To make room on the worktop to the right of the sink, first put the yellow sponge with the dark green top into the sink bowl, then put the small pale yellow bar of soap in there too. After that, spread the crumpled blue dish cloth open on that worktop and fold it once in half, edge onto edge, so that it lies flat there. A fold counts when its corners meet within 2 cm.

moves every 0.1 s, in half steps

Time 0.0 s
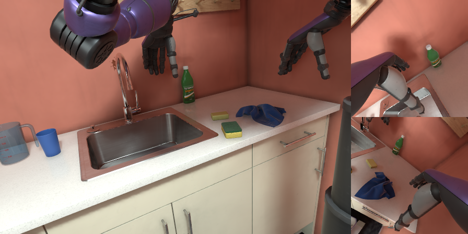C520 R632553487500600500457500590168t526481716i537682718m507683719r478684713l451681680e716534370 L482540526500600500543500410168t526518716i537318718m507317719r478316713l451319680e446493384

R500498498 L501498496
hold
Li501500500m501500500r500518502l500504502
Li503500500m502500500r501572488l503539511
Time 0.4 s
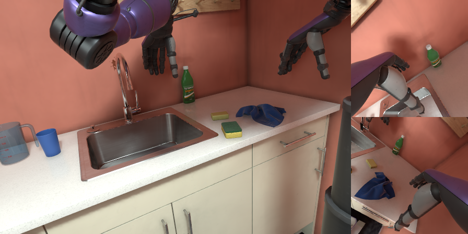C520 R632553488500600500457500590168t526481716i537682718m507683719r478684713l451681680e716534371 L482541526500600500543500410168t526518716i537318718m507317719r478328714l451323682e446493384

Li504500500m503500500r503603448l510593492
Lm503500500r504586407l513605443
Lr503538420l509566421
Lr502506459l502517439
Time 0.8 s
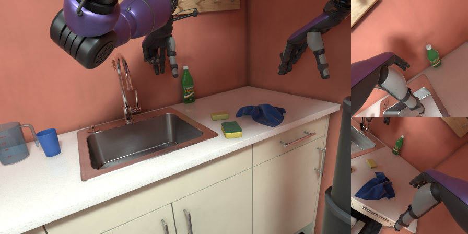C520 R632553488500600500457500590168t526481716i537682718m507683719r478684713l451681680e716534371 L482540526500600500543500410168t526519716i541318718m511317719r482430621l463435621e446493384

Ll500499477
Lr500500497l500497492
Lr500500498l501499495
Ri501500500m501500500r500482502l500496502 Ll501500497
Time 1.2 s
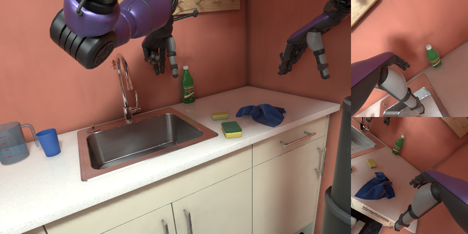C520 R632553488500600500457500590168t526481716i537682718m507683719r478683713l451681680e716534371 L482541526500600500543500410168t526519716i541318718m511317719r483430616l463432606e446493384

Ri503500500m502500500r501428488l503461511 Ll501500498
Ri504500500m503500500r503397448l510407492
Rm503500500r504414407l513395443
Rr503462420l509434421
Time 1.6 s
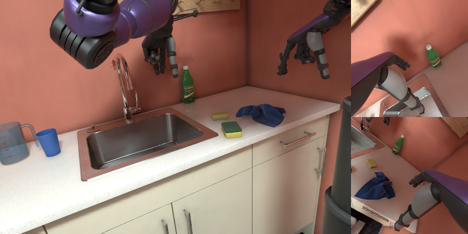C520 R632553487500600500458500591168t526481716i541682718m510683719r482571639l462570649e716534371 L482541526500600500543500410168t526519716i541318718m511317719r483430616l463431605e446493384

Rr502494459l502483439
Rl500501477
Rr500500497l500503492
Rr500500498l501501495e472512524
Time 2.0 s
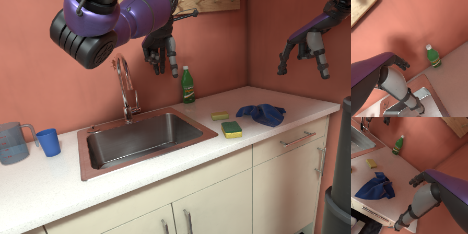C520 R632553488500600500457500590168t526481716i541682718m511683719r483570617l462568608e716534370 L482541526500600500543500410168t526519716i541318718m511317719r483430616l463431605e446493384

Rl501500497e450516513
Rl501500498e435518505
Re429518503
Re434516509
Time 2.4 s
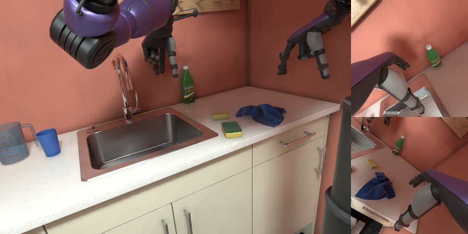C520 R632553487499600499457500590168t526481716i541682718m511683719r483570616l463568605e707535365 L482540526500600500543500410168t526519716i541318718m511317719r483430616l463431605e446493384

hold
hold
hold
hold
L503498497t500499500i501502501m500501500
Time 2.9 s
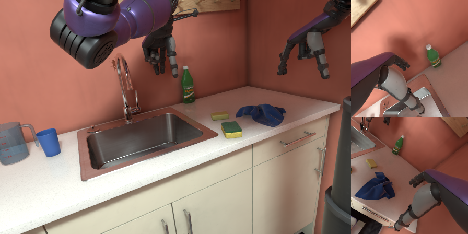C520 R632553487500600500457500590168t526481716i541682718m511683719r483570616l463569605e704535364 L482540526500600500543500410168t526519716i541318718m511317719r483430616l463431605e446493384

L512502486500502500500t500491502i501512501m500509500
L523508473500504500500t500486502i500515501m500512500
L538518454500508500500t500486501i500511500m500512500
L549524440500512500500i500510499m500512500
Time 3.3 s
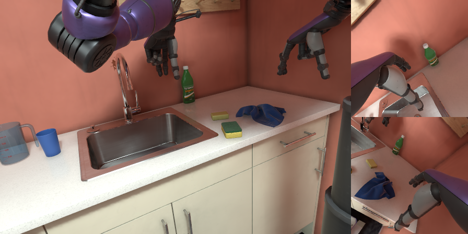C520 R632553488500600500457500590168t526481716i541682718m511683719r483570616l463569605e704535364 L486543521500600500540500408150t526507718i541333720m511329719r483430616l463431605e445495380

L558530430500514500500i500511500m500512500
L564534423500514500500i500510500m500512500e499522469
L567536419498514500500t500497498m500505500
L565534419496516499500t500490500m500505500
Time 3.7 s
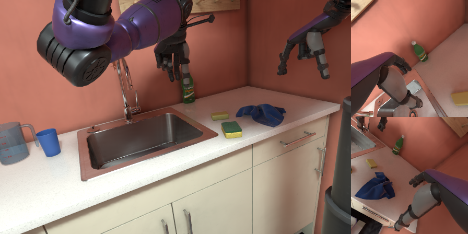C520 R632553488500600499457501590168t526481716i541682718m511683719r483570616l463569605e703536364 L499549506500600503531503405132t526502718i541344720m511342719r483430616l463431605e444502369

L564534421494516499500t500497500i500501500m500502500r500500499l500500499
L566536421494516499500t500491501i500506500m500507500r500499496l500500496e506516477
L566538421494514499500t500496500i500501500m500501500r499500500l500500499e504516476
L564536421496514499500t500492500i500502500m500503500r500500499l501500499e504516474
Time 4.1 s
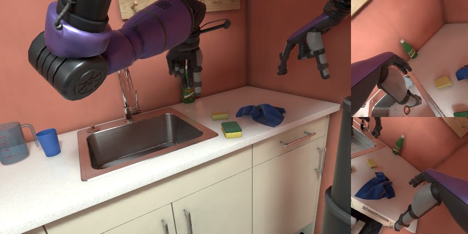C520 R632553488500600499457501590168t526481716i541682718m511683719r483570616l463569605e703536364 L513556490500600502520502402118t527492718i541348720m511347719r483429613l463431602e444507359

L567536419496516499500t500501499i500497500m500497500r500500502l501500502e506516475
L567536419496516499500t500501500e506516475
L567536419496516499500t500502500e508516475
L567538419496516499500e510516476
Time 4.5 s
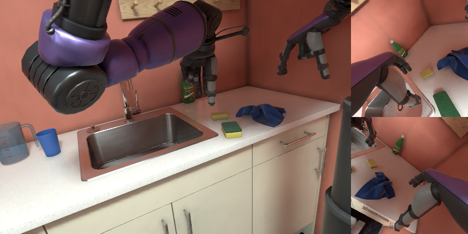C520 R632553487500600499457501590168t526481716i541682718m511683719r483570616l463569605e703536364 L527564473500600502510502400120t526491718i541346720m511345719r483429615l463431604e445512350

L564538421496514499500e512516476
L561544424496512499500e514516477
L558548432496508499500e515516479
L549548440496506499500
